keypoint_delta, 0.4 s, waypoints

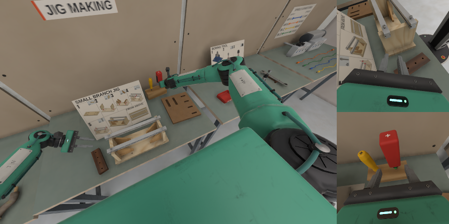R -54 606 782, -42 57 71, 86 2 50, 66. L -446 638 269, 79 59 17, 0 27 -96, 26. Base. Camera 766, 0 79 61, 100 0 0

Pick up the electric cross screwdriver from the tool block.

R479517549499499500498499500 L499500500 B500500500
